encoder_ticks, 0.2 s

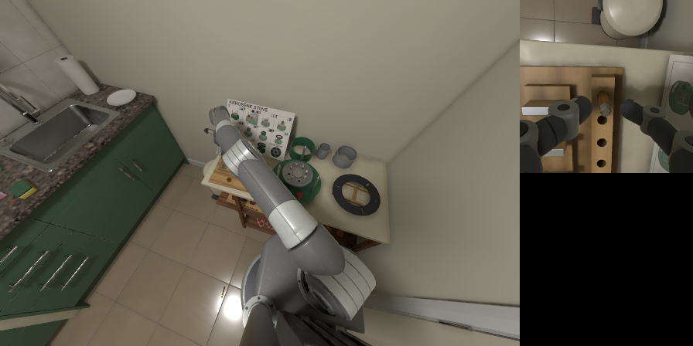R joints -53 78 -31 40 19 69 15, 638 549 887, 8 13 -99, 99 -8 7, 28, tips 0 -27 176, 30 121 161, 0 25 178, -30 124 158. Torso joints 854. Base. Camera 8 173 1709, 53 12 -84, 23 -97 0
1446,2939,1698,2507,2259,2838,2217,28,0,-27,176,30,121,161,0,25,178,-30,124,158,854,0,0,2048

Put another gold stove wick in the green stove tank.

1446,2939,1698,2507,2259,2837,2217,22,0,-24,175,30,124,157,0,21,177,-30,123,158,854,0,0,2048
